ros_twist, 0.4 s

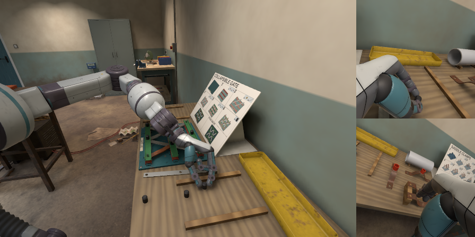R 629 -171 171, 0 0 -100, 100 0 0, 119, tips 21 -14 152, 30 130 154, 6 130 155. L 835 188 16, 19 -69 -69, -97 -22 -5, 1, tips 21 -43 153, 24 -75 155, 9 -54 83. Camera 826 -196 424, -16 89 -43, 99 17 -2

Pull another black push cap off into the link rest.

right_twist: {linear: {x: 0.000, y: 0.000, z: 0.000}, angular: {x: 0.00, y: 0.00, z: 0.00}}
right_gripper: {position: 0.119}
right_thumb: {thumb_x: 0.000, thumb_y: 0.000, thumb_z: 0.000}
right_index: {index_x: 0.000, index_y: 0.000, index_z: 0.000}
right_middle: {middle_x: 0.000, middle_y: 0.000, middle_z: 0.000}
left_twist: {linear: {x: 0.000, y: 0.000, z: -0.012}, angular: {x: 0.00, y: 0.00, z: 0.00}}
left_gripper: {position: 0.000}
left_thumb: {thumb_x: 0.000, thumb_y: 0.000, thumb_z: 0.000}
left_index: {index_x: 0.000, index_y: 0.000, index_z: 0.000}
left_middle: {middle_x: 0.000, middle_y: 0.000, middle_z: 0.000}
